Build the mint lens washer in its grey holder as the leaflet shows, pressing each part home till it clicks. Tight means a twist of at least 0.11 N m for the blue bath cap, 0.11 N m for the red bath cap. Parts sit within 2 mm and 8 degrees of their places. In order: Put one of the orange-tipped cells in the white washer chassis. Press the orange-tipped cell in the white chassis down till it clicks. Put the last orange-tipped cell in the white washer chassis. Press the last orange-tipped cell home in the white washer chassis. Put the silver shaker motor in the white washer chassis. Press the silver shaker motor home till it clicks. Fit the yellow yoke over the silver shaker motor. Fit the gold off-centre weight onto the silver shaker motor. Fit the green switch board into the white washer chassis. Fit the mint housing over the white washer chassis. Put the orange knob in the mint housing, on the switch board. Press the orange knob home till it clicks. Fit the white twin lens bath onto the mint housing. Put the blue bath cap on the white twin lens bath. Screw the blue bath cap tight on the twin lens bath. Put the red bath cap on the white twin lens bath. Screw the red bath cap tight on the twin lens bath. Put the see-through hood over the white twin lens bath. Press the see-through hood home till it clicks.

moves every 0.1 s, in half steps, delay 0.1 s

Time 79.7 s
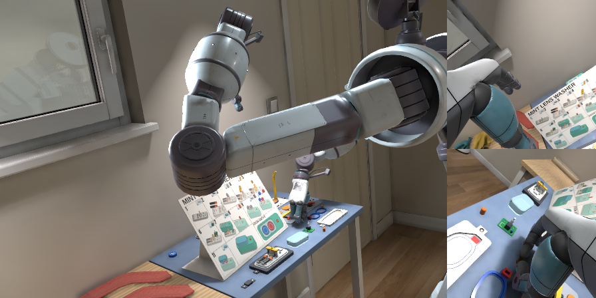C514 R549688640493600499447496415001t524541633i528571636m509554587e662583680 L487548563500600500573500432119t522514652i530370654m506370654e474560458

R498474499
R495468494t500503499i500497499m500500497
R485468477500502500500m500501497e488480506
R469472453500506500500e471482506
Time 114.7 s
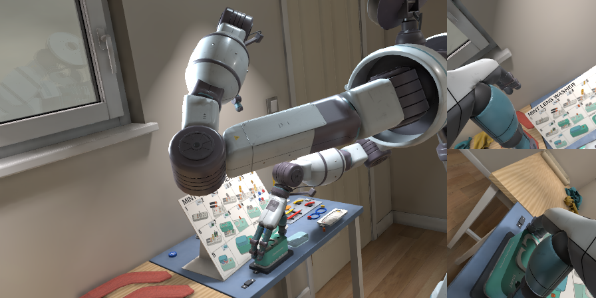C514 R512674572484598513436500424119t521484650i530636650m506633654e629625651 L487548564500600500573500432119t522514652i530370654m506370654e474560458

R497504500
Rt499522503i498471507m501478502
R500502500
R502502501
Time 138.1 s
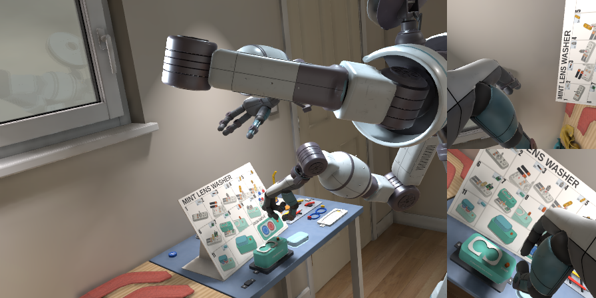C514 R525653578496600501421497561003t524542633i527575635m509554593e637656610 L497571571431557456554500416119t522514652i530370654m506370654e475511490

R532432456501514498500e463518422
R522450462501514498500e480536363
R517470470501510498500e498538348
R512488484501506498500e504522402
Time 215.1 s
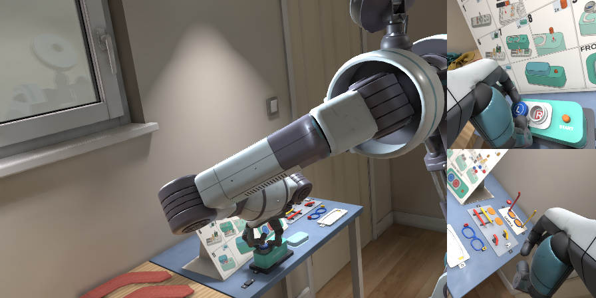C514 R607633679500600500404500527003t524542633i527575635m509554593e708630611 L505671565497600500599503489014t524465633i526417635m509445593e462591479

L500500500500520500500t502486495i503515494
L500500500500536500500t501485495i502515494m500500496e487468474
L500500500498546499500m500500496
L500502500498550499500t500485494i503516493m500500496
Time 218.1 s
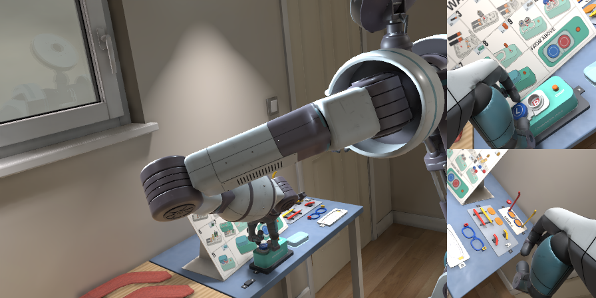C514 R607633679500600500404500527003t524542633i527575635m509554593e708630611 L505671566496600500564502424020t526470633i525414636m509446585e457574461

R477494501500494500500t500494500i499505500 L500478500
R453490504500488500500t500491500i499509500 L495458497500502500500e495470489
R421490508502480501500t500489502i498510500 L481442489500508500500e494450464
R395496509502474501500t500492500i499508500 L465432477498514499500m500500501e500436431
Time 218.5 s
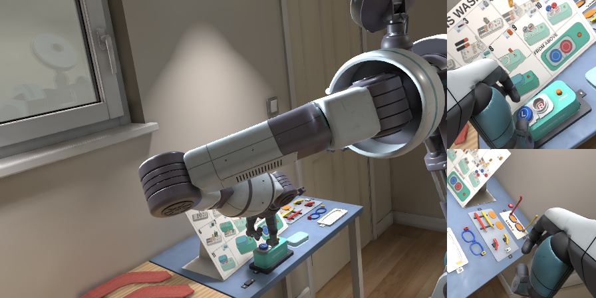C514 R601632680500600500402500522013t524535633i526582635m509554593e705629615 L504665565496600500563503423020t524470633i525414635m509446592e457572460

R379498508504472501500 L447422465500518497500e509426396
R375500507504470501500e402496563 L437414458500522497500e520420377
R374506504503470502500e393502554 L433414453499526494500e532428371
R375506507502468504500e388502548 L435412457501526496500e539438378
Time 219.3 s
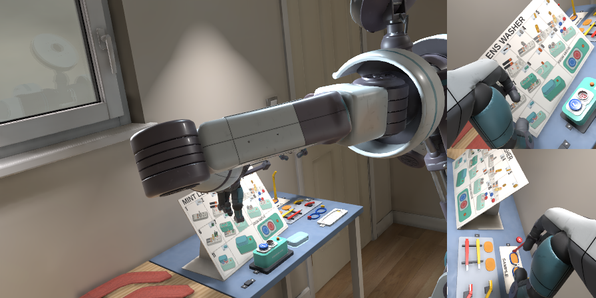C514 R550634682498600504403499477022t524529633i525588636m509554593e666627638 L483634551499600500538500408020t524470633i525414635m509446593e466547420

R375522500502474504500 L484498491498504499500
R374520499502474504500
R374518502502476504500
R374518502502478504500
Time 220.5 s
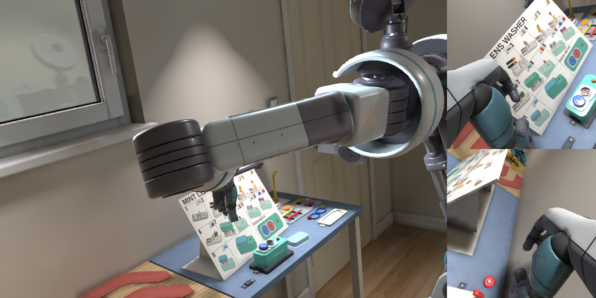C514 R495645683492600505418496443022t524529633i525588636m509554593e610616642 L480633549500600499536500407020t524470633i525414635m509446593e468547416

hold
hold
R500502503
R500502503
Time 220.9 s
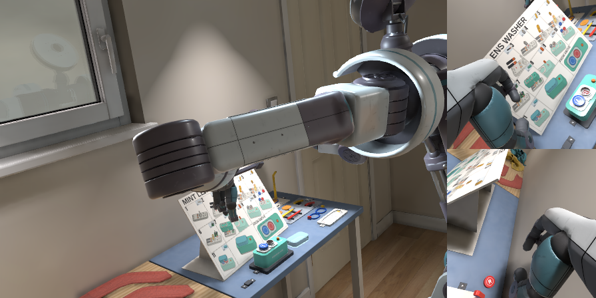C514 R495645682492600505418496443022t524529633i525588636m509554593e611616642 L480633549500600499536500407020t524470633i525414635m509446593e468547416

hold
hold
R498510503
R495520504
R494536505
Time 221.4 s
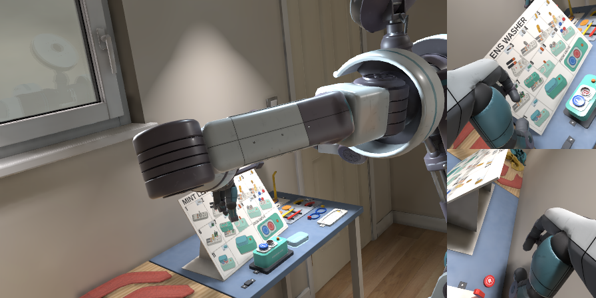C514 R495645683492600505418496443022t524529633i525588636m509554593e610616642 L480633549500600499536500407020t524470633i525414635m509446593e468547416

R493544507
R494552505
R496554502
R499558502
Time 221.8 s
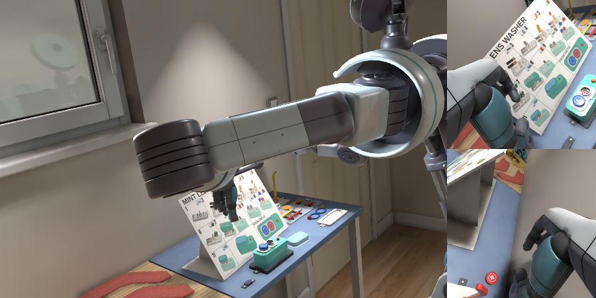C514 R494654684492600505418496443022t524529633i525588636m509554593e609617640 L480633549500600499536500407020t524470633i525414635m509446593e468547416

R500558503
R500558500
R500558500
R498556499
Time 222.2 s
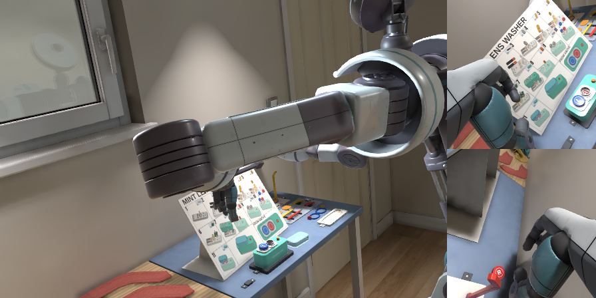C514 R494666684492600505418496443022t524529633i525588636m509554593e608620638 L480633549500600499536500407020t524470633i525414635m509446593e468547416

R500548500
R500542500
R500534500
R500524500
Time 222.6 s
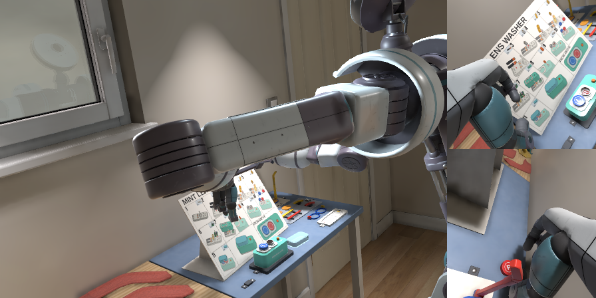C514 R494677684492600505418496443022t524529633i525588636m509554593e607622636 L480633549500600499536500407020t524470633i525414635m509446593e468547416

R500518500
hold
hold
hold
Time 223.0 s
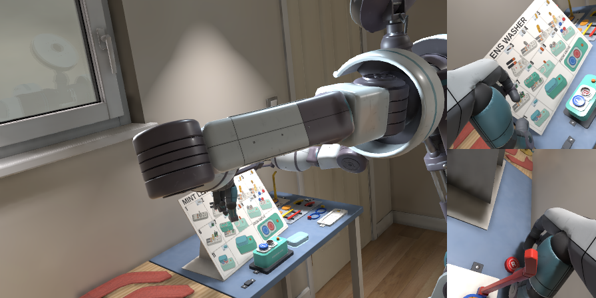C514 R494681684492600505418496443022t524529633i525588636m509554593e606622635 L480633549500600499536500407020t524470633i525414635m509446593e468547416

hold
R501508498
R501516498
R501526498501500498500
R500530500
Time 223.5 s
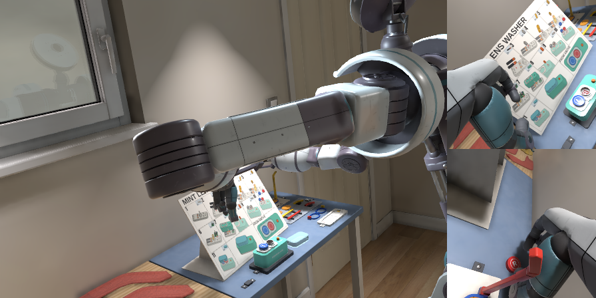C514 R494681684492600505418496443022t524529633i525588636m509554593e606623634 L480633549500600499536500407020t524470633i525414635m509446593e468547416

R500530500
R500524500
R500514500
R500508500
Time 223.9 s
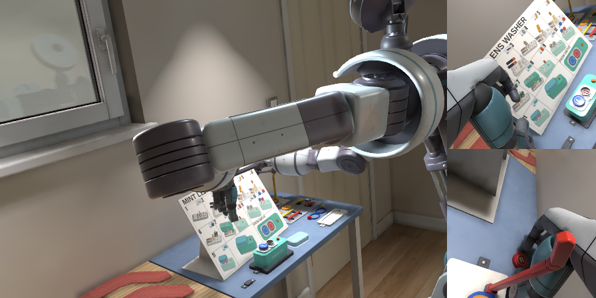C514 R494688684493600505418497443022t524529633i525588636m509554593e605623633 L480633549500600499536500407020t524470633i525414635m509446593e468547416

hold
R500502500
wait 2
R500502500
R500504500499502502500
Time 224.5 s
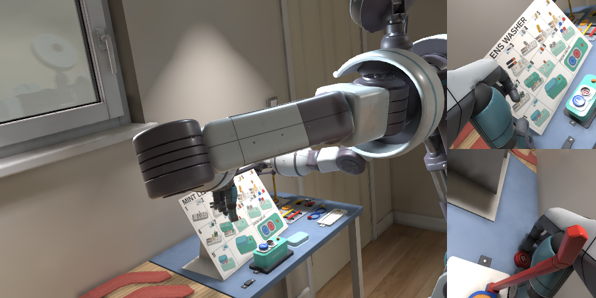C514 R494689684493600505418497443022t524529633i525588636m509554593e605623633 L480633549500600499536500407020t524470633i525414635m509446593e468547416

R500504500
hold
hold
R500504500500498500500
R500506500
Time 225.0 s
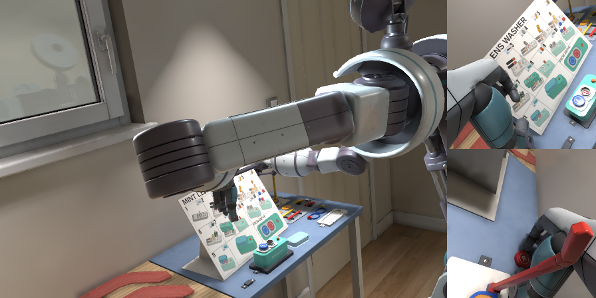C514 R494689684492600505417496444022t524529633i525588635m509554593e605624633 L480633549500600499536500407020t524470633i525414635m509446593e468547416

hold
hold
R498500499
R497494500t500502500i500498500
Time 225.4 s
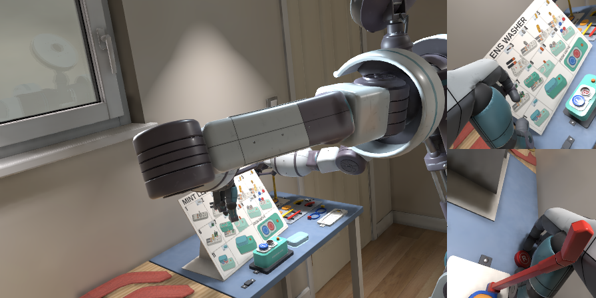C514 R494690684492600505418496443022t524529633i525588635m509554593e604623633 L480633549500600499536500407020t524470633i525414635m509446593e468547416

R497494500t500505500i500495500
Ri501495500
Ri501495500
Ri501495500
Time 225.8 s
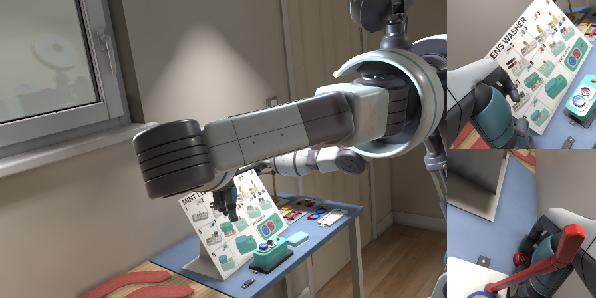C514 R493689684492600505418496443016t524533633i526583635m509554593e604623633 L480633549500600499536500407020t524470633i525414635m509446593e468547416

Rt500501500i500495500
Rt500498500i500499500
Rt500500499i500499499m500500499
Rt501502499i501498499m500499496
Ri500498499
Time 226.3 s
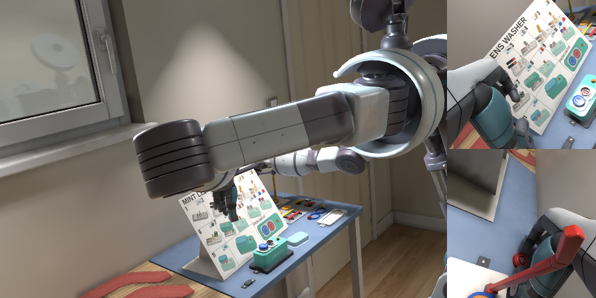C514 R493689684492600505418496443014t524532633i526580635m509554593e604623633 L480633549500600499536500407020t524470633i525414635m509446593e468547416

R500498500t500503499i500497499m500500496
R500492500t500503499m500500496
R500484500i501496499m500500496
R500468500t500503499i501495499m500500496
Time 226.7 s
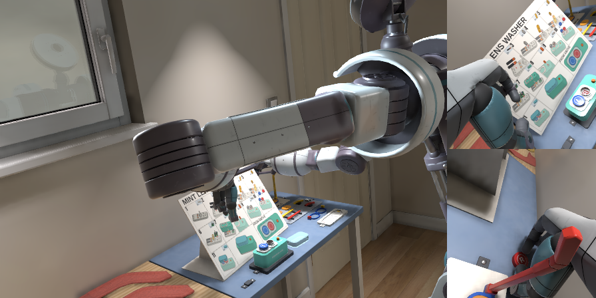C514 R493688684492600505418496443012t524535633i526579635m509554588e605623633 L480633549500600499536500407020t524470633i525414635m509446593e468547416

R500452500m500500496
R500434500
R501422498500498500500m500500496
R500414500
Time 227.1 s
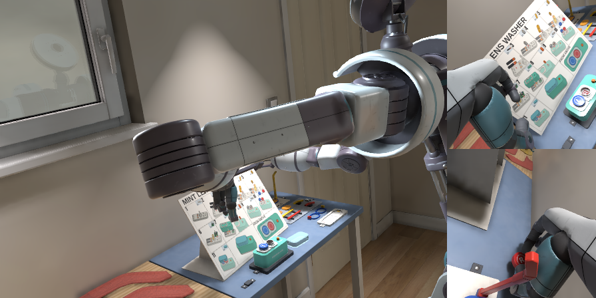C514 R493681684492600505418496443012t524535633i526579636m509554583e607622635 L480633549500600499536500407020t524470633i525414635m509446593e468547416

R500412500
R501412498m500502498
R502412497
R507410493
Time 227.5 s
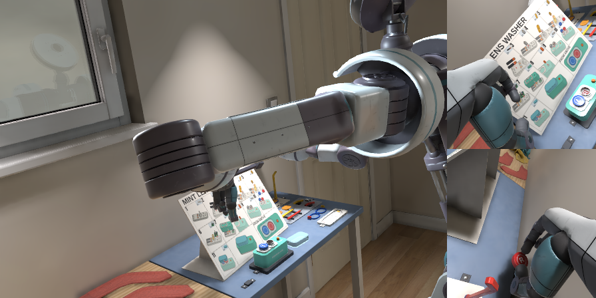C514 R493661684492599506418496443012t524535633i526579636m509554580e608619638 L480633549500600499536500407020t524470633i525414635m509446593e468547416

R512408489
R517404475498506499500
R518402457498512499500
R519402438498518499500
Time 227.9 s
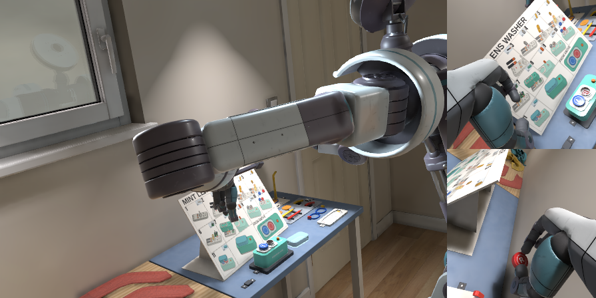C514 R495644682491599506418496443013t524535633i526579636m509556579e611616642 L480633549500600499536500407020t524470633i525414635m509446593e468547416

R520402426498524499500
R517406417498528499500
R515414410500532500500
R515424403500534500500
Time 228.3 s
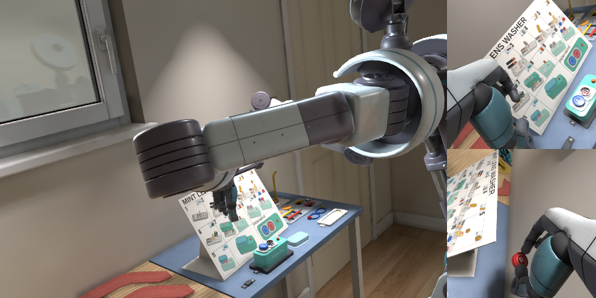C514 R500621667493600507409497458013t524535633i526579636m509556579e617619642 L480633549500600500536500407020t524470633i525414635m509446593e468547416

R517438397497534500500
R518466395497532500500
R517496397498528499500
R515538398498524499500
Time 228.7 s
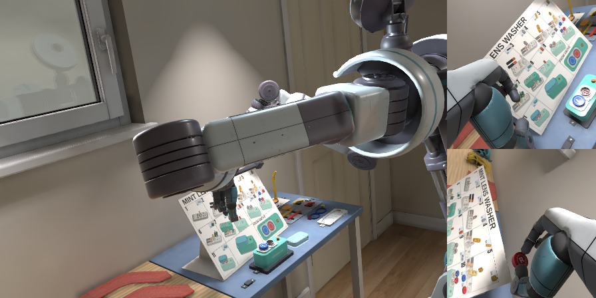C514 R503608647494599509402496482013t524535633i526579636m509556578e619623639 L480633549500600499536500407020t524470633i525414635m509446593e468547416

R513566402498520499500e522562445
R515586403498516499500e529568438
R516586401500514500500e531564436
R517586397500512500500
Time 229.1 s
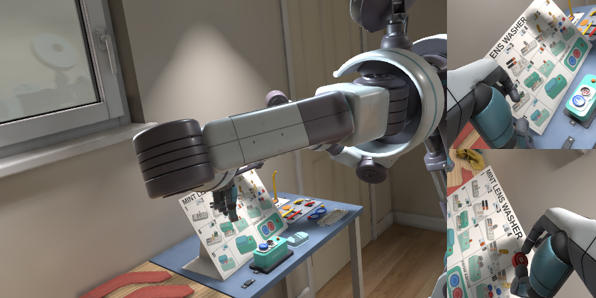C514 R506619626496600509400496497013t524535633i526579636m509556578e623635628 L480633549500600499536500407020t524470633i525414635m509446593e468546416

R515582396500512500500
R515582396498510499500
R515584396498510499500
R515586396500510500500
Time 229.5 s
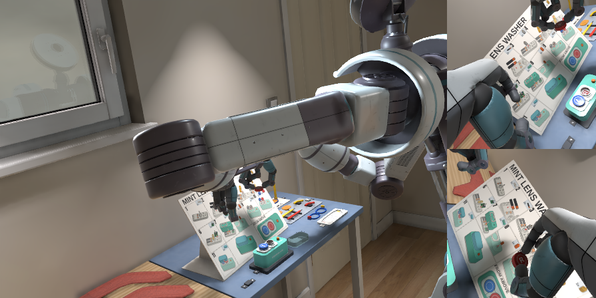C514 R510636605497600509400496506013t524535633i526579636m509556578e630647614 L480633549500600499536500407020t524470633i525414635m509446593e468547416

R514588400500510500500
R513590409500510500500
R510588426500508500500
R507576451
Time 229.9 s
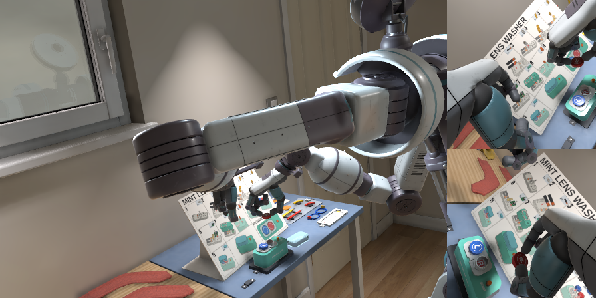C514 R513654584497600509401496513013t524535633i526579636m509556578e637656599 L480633549500600499536500407020t524470633i525414635m509446593e468547416

R504558473500502500500
R501532491
R501514498
hold
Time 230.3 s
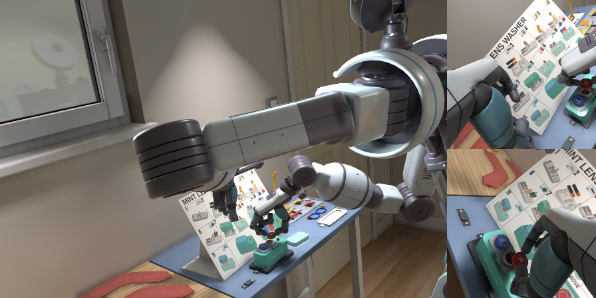C514 R514666577498600509401497516013t524535633i526579636m509556579e642660592 L480633549500600500536500407020t524470633i525414635m509446593e468547416

hold
R495498489498502503500
R489496480497504508500
R489500480
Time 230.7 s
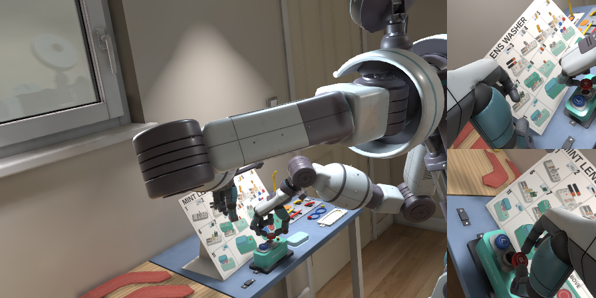C514 R513667577497600509401496516013t524535633i526579636m509556578e643660591 L480633549500600499536500407020t524470633i525414635m509446593e468547416

R494504488499502504500
R498508496
R501508498499500502500
R502508501
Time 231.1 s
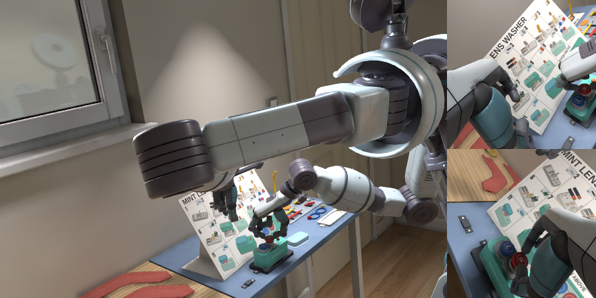C514 R512667573494599508402492518013t524535633i526579636m509556578e643661588 L480633549500600499536500407020t524470633i525414635m509446593e468547416

R502508501
R499506502
R497504500
R497504500
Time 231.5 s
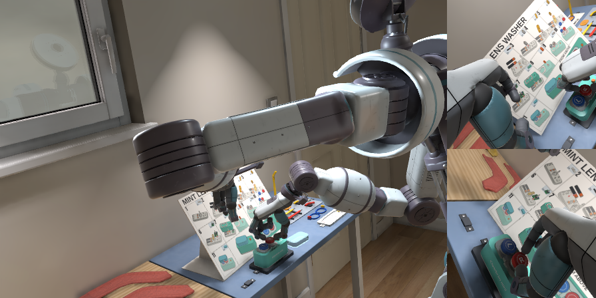C514 R512669574493600508402492518013t524535633i526579636m509556578e644661588 L480633549500600499536500407020t524470633i525414635m509446593e468547416

R500504500
R502504501i501494497
hold
R500504500
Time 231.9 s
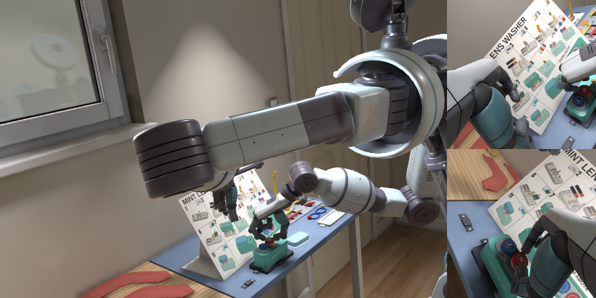C514 R512669574493600507402492518013t524535633i526579636m509556578e644661588 L480633549500600499536500407020t524470633i525414635m509446593e468547416

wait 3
R502504501
hold
hold
R503504500
hold
hold
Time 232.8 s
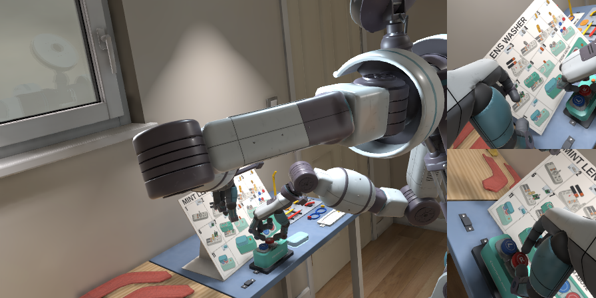C514 R512669574493600507402492518012t524535633i526579636m509556578e644661588 L480633549500600499536500407020t524470633i525414635m509446593e468547416

R502502501
Rt500501500i501496498m500500501
R500500500i500497498m500499503
Rm500499504
Rm500499504
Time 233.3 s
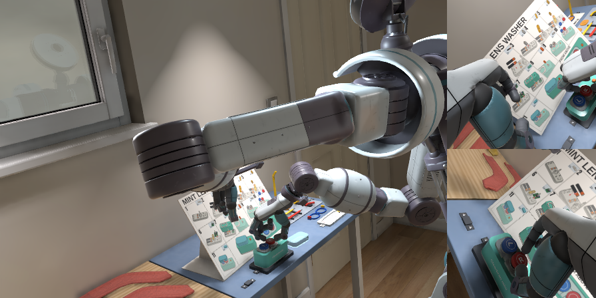C514 R512670574494600507402492518012t524535633i526579636m509556580e645661588 L480633549500600499536500407020t524470633i525414635m509446593e468547416

Rm500500503
hold
hold
Rt500501500i500498500
Rt500500499i500500501m500500499
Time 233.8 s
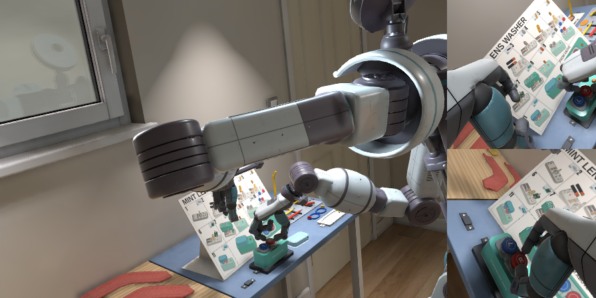C514 R512670574494600507402492518012t524535633i526579635m509555584e645661588 L480633549500600499536500407020t524470633i525414635m509446593e468547416

Rt500499500i500501500
hold
Rt500498500i500502499
Rt500496500i499505500m500499504
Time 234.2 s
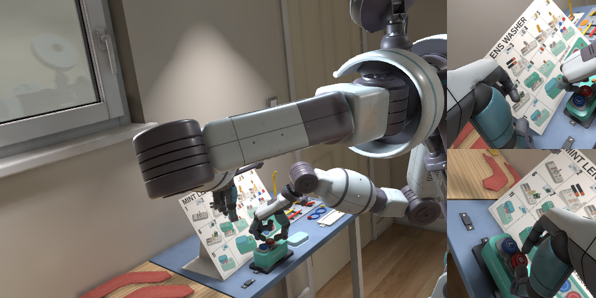C514 R512670574493600507402492518013t524534633i526580635m509555583e645661588 L480633549500600499536500407020t524470633i525414635m509446593e468547416

Rt500495500i499506500m500499506
Rt500497500m500500507
Rm500500505
Rm500500503
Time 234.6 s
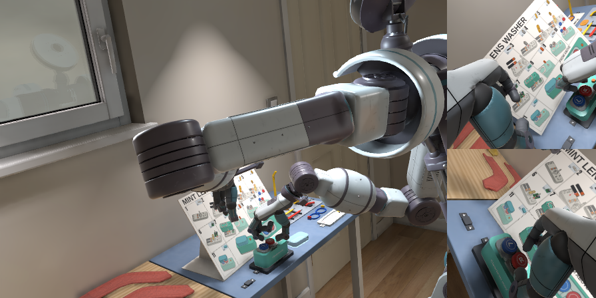C514 R512670574493600507402492518020t524529633i525586635m509554589e645661588 L480633549500600499536500407020t524470633i525414635m509446593e468547416

Rm500500502
hold
R500492500 Lt500501500i500499500
R500474500
R507462507 L503500502500496500500
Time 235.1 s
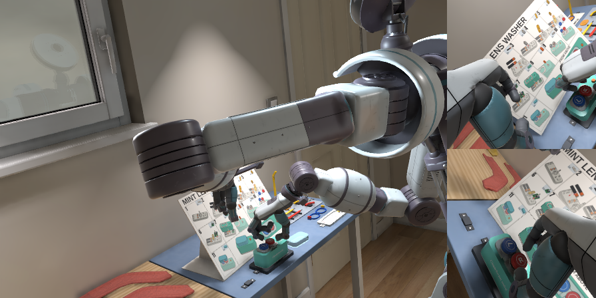C514 R512669574493600507402492518021t524529633i525586635m509554592e645661588 L480633549500600499536500407020t524470633i525413636m509446593e468547416

R517462522498500499500 L511498508500488500500
R537468545 L525506517500478500500
R556468566497502498500 L538524527502464501500
R572472585 L549544535502454501500
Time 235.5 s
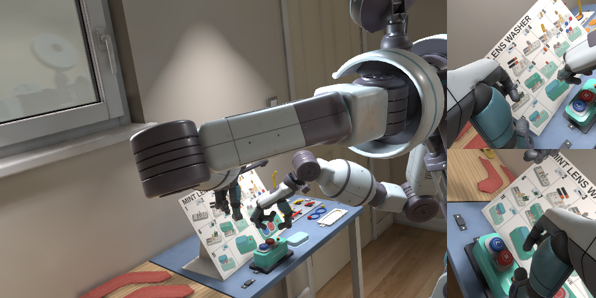C514 R517661580494600507402493518021t524529633i525586635m509554592e645660592 L483634551500600500546500411021t524471633i525413636m509446593e466547419

R577472591498502496500 L556556539502446501500e452538630
R579472593498502496500 L558560543502442501500e453548653
R579472593497504498500 L559562542500442503500e464564668
R579474593497504498500 L559562542500442503500e478578673
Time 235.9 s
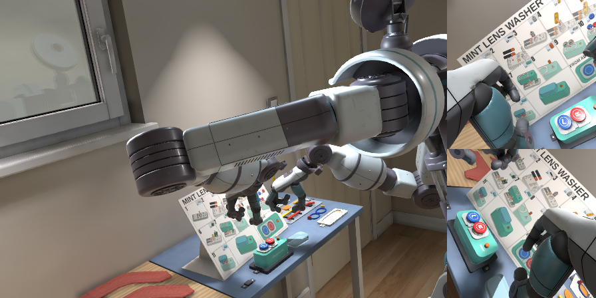C514 R533655598496600505402495520021t524529633i525586635m509554592e660654603 L494645559500600502576501435021t524471633i525413636m509446593e458554443

R579472593498502496500 L560562543500442503500e495586673
R579472593496502495500 L560560540499444504500e511590662
R579472593 L554556538498448503500e523590641
R579474593497502498500 L544554528498458503500e527580607
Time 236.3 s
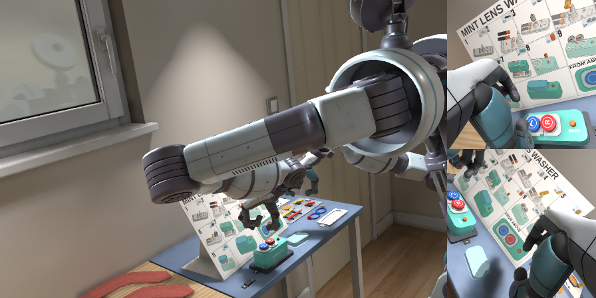C514 R548650615498600504402497522021t524529633i525586635m509554592e678644613 L504656567498600502594503466021t524471633i525413636m509446593e456571476

R580474591497504498500 L531546519499470502500e524562571
R575472587497504498500 L516530512499484502500
R568480577
R554488565500502497500 L500504500500498500500
